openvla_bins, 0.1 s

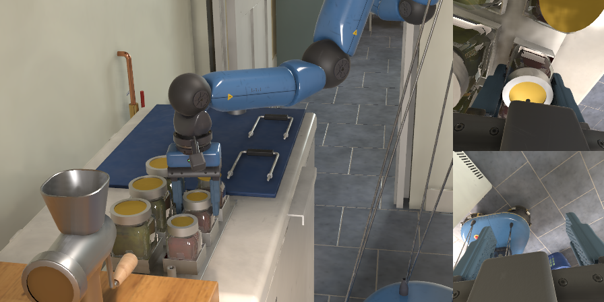R 347 -315 2185, 5 92 40, 62 -34 71, 94. L -54 106 1300, 5 92 39, 100 -2 -7, 57. Base. Camera 677, -5 -92 -40

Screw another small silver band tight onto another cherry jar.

128 128 128 128 128 128 255 128 128 128 128 126 128 190 128 128 128
